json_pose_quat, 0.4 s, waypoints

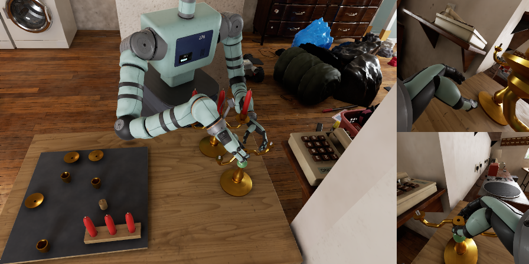R 582 -146 177, 30 63 -71, 89 -45 -2, 20, tips 12 21 105, 17 54 106, 4 53 105. L 515 -3 66, 45 -84 -30, -88 -47 0, 52, tips 13 -7 105, 18 -72 105, 4 -72 105. Base. Camera 884 -623 790, -53 47 -71, 61 79 7
{"right": {"position": [0.582, -0.146, 0.177], "rotation": [0.207, -0.790, -0.481, -0.318], "gripper": 0.020, "thumb": [0.012, 0.021, 0.105], "index": [0.017, 0.054, 0.106], "middle": [0.004, 0.053, 0.105]}, "left": {"position": [0.515, -0.003, 0.066], "rotation": [0.305, 0.691, -0.414, 0.508], "gripper": 0.052, "thumb": [0.013, -0.007, 0.105], "index": [0.018, -0.072, 0.105], "middle": [0.004, -0.072, 0.105]}, "base": [0.000, 0.000, 0.000]}

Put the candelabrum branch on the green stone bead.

{"right": {"position": [0.582, -0.147, 0.170], "rotation": [0.211, -0.789, -0.481, -0.318], "gripper": 0.005, "thumb": [0.015, 0.044, 0.098], "index": [0.017, 0.038, 0.100], "middle": [0.004, 0.046, 0.103]}, "left": {"position": [0.515, -0.003, 0.067], "middle": [0.004, -0.071, 0.105]}}
